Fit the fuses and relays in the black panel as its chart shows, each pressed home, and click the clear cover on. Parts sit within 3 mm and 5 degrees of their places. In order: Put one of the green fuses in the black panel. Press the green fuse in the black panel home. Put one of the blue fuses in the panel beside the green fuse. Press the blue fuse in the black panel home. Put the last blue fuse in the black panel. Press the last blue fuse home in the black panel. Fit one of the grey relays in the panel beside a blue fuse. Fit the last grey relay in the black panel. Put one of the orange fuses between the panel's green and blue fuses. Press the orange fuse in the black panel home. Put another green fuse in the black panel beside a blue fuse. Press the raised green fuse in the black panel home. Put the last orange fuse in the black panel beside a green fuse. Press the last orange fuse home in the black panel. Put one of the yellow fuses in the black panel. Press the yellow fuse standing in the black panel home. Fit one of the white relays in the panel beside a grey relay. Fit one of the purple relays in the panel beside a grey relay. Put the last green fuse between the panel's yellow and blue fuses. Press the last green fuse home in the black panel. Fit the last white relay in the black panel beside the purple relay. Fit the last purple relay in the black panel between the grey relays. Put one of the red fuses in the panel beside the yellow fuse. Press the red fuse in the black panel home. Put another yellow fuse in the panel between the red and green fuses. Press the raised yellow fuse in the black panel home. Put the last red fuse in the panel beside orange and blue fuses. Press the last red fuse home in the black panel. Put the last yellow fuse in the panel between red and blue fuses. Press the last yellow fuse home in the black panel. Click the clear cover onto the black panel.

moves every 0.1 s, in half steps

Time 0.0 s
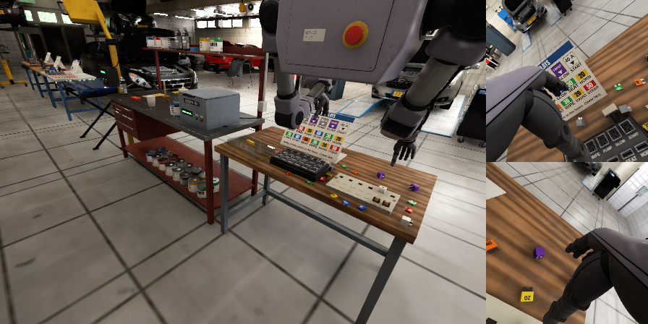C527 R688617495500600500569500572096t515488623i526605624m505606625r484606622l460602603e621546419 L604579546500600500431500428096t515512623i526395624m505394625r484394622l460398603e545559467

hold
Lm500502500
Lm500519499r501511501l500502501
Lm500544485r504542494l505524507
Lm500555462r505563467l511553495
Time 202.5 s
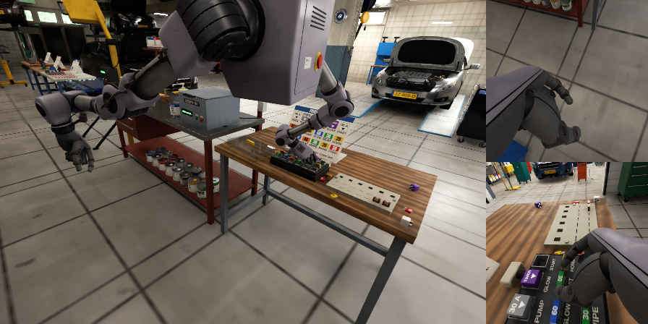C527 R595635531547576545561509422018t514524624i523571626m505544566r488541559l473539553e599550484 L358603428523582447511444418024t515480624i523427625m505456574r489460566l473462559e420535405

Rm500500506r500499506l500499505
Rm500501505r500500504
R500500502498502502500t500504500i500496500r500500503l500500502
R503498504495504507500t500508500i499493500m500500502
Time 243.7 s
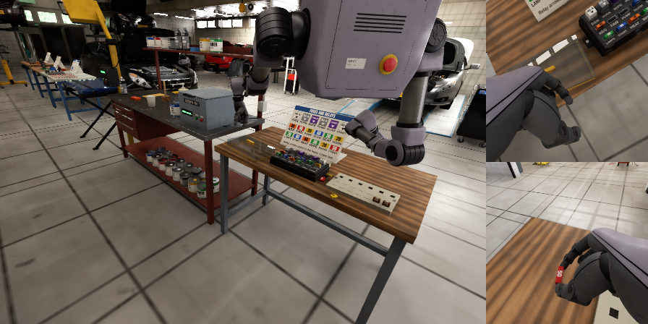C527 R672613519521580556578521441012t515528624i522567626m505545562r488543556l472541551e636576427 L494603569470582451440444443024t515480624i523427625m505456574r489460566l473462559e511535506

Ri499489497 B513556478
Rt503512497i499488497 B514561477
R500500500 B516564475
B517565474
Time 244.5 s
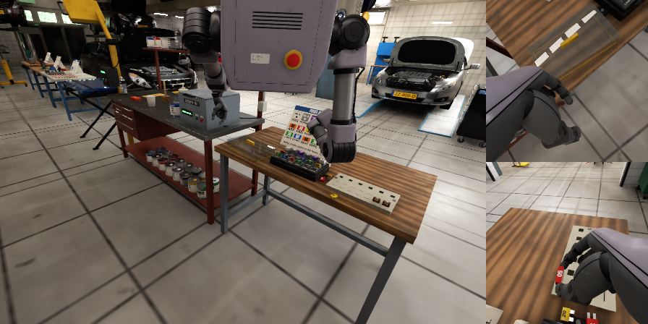C527 R629613514529580552568521430012t515528624i522566626m505545562r488543556l472541551e580576429 L459603591463581456432443453024t515480624i523427625m505456574r489460566l473462559e467535525

Rt502513497i499488497 B514559477
B513555478
B512550480
Ri499487496 B510542484
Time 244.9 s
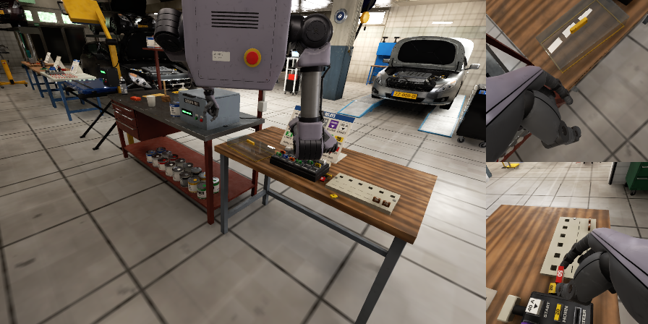C527 R609613514532580550563521426012t514529624i522567626m505545562r488543556l472541551e555576432 L446603602460582458429443457024t515480624i523427625m505456574r489460566l473462559e449535536

B509535486
B507527489
B504519493
B502511496
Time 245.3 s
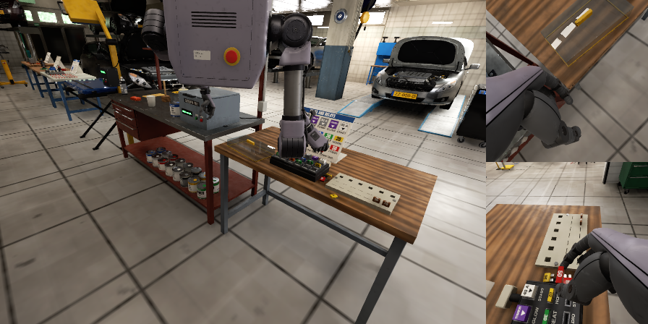C527 R600613515534580549561521423012t514529624i522567626m505545562r488543556l472541551e542576435 L440603608459582460428444460024t515480624i523427625m505456574r489460566l473462559e440535542

hold
hold
hold
hold
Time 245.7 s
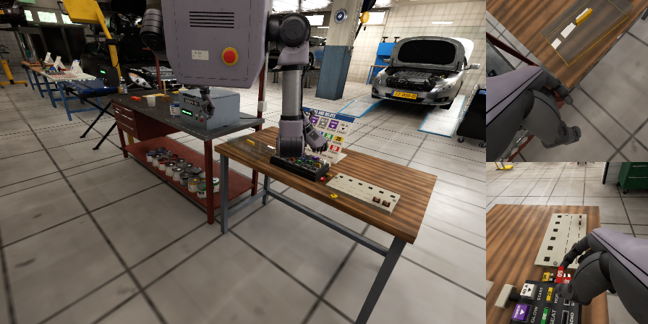C527 R600613515534580549561521423012t514529624i522567626m505545562r488543556l472541551e542576435 L439603608459582460428444460024t515480624i523427625m505456574r489460566l473462559e440535542

hold
hold
R498518498
R494542499
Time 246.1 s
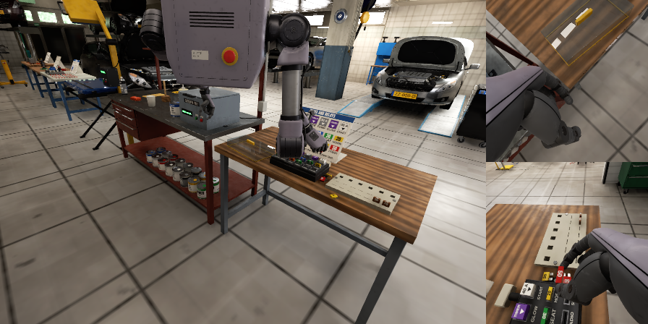C527 R599614515534580549561521423012t514529624i522567626m505545562r488543556l472541551e541576435 L439603608459582460428444460024t515480624i523427625m505456574r489460566l473462559e440535542

R489572498
R489590498
R491574498t503514496i499487496
R494540499t503517495i499484495
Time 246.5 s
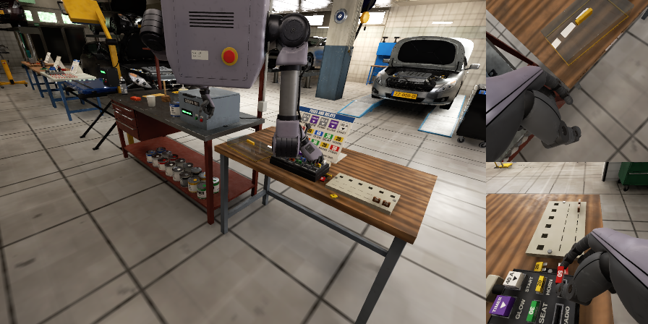C527 R597631515534580549560521423012t514529624i522567626m505545562r488543556l472541551e538576436 L439603608458582460428444460024t515480624i523427625m505456574r489460566l473462559e439535542

R498516498t503519494i498481494
Rt503512497i499488497
hold
R500500500
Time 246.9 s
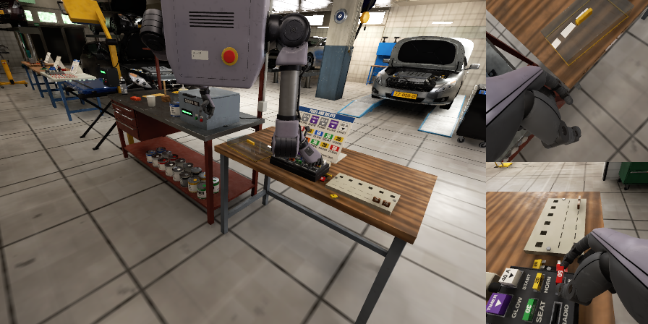C527 R597633514534580549561521423012t514529624i522567626m505545562r488543556l472541551e538576436 L439603608459582460428444460024t515480624i523427625m505456574r489460566l473462559e439535542

R500504502498500502500
R499516504496504503500
R499526506494508501500
R499522506496508501500t502511497i499489497
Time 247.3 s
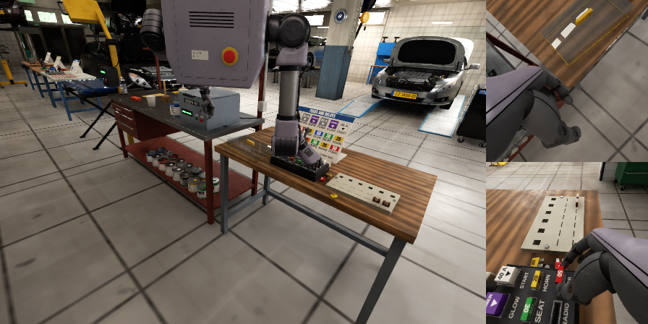C527 R597636515535582546558520421012t514529624i522567626m505545562r488543556l472541551e538577439 L439603608459582460428444460024t515480624i523427625m505456574r489460566l473462559e440535542

R501510504
hold
R500502498
R500502500
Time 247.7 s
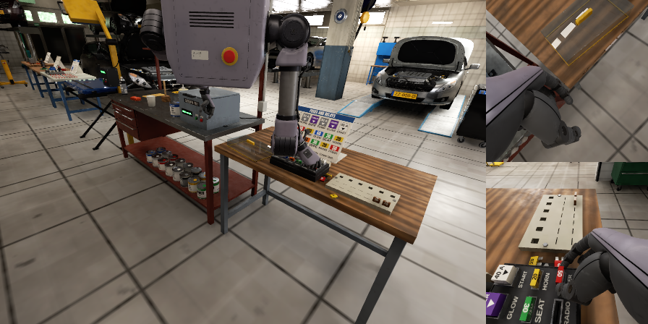C527 R597637515535582545556520420012t514529624i522567626m505545562r488543556l472541551e538577441 L439603608459582460428444460024t515480624i523427625m505456574r489460566l473462559e440535542

R500502502
hold
hold
hold
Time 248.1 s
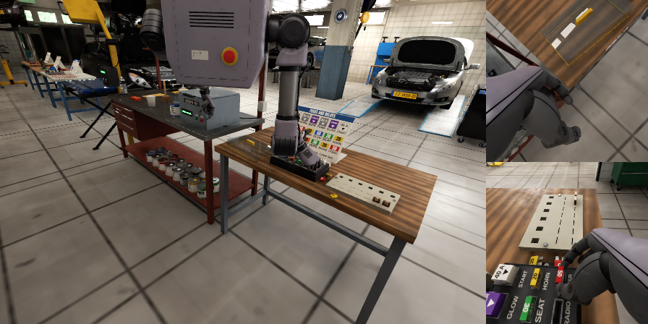C527 R597638515535582545557520420012t514529624i522567626m505545562r488543556l472541551e538577441 L439603608459582460428444460024t515480624i523427625m505456574r489460566l473462559e439535542

R500502498
R501502496
R502502498497500496500
R504502501495500495500
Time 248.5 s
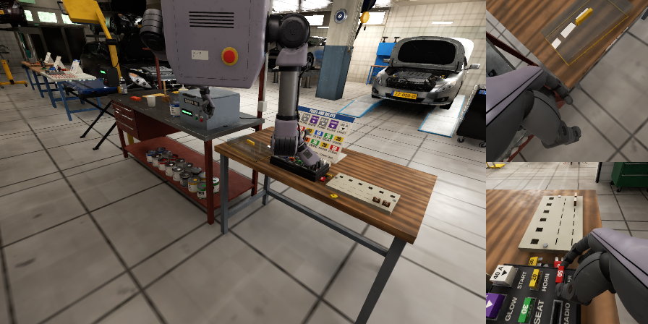C527 R597638515537582544557518420012t514529624i522567626m505545562r488543556l472541551e538577441 L439603608459582460428444460024t515480624i523427625m505456574r489460566l473462559e439535542

R498504502493500493500
R494504501492500491500t503513496i499487496
R492506502490500490500t503516495i499484495
R495508505490500490500t503519494i498481494
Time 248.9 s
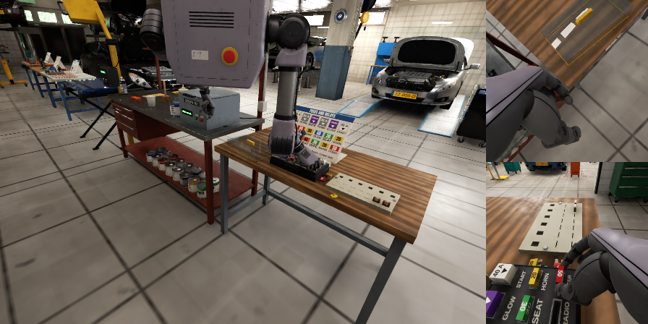C527 R597639516542582539558508419012t514529624i522567626m505545562r488543556l472541551e536578444 L439603608458582460428444460024t515480624i523427625m505456574r489460566l473462559e439535542

R497506507493500493500t503523492i498477492
Rt504526490i498474490
Rt505529488i498471488
Rt505528489
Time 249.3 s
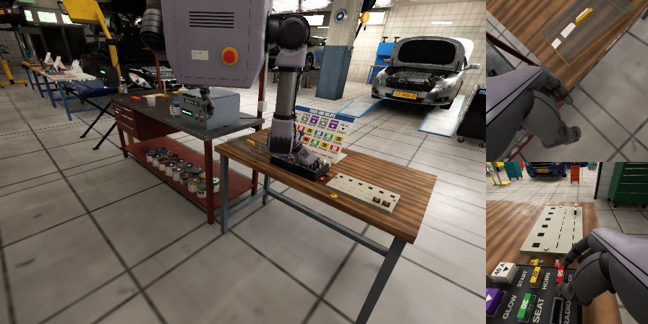C527 R597639516544582537558505419010t513530623i522567626m505545562r488543556l472541551e535578446 L439603608459582460428444460024t515480624i523427625m505456574r489460566l473462559e440535542

hold
R498508498t505526490i498473489
R498510498t505524491i498474490
R498510498t505523492i498476491
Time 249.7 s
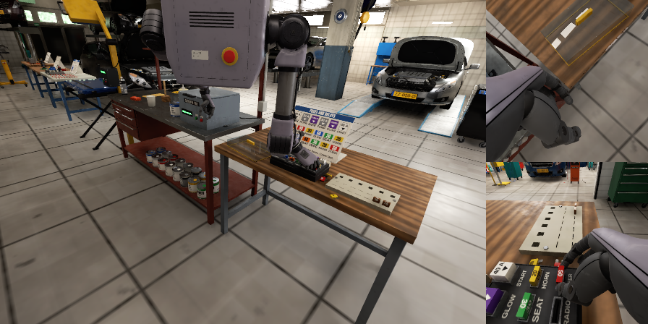C527 R597639516544582537558505419011t514530623i522567626m505545562r488543556l472541551e535578446 L439603608459582460428444460024t515480624i523427625m505456574r489460566l473462559e439535542

R498510500t505522492
Ri498477492
Rt504521493
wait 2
Rt502511497i499488497
R498504500t500501500i500499500
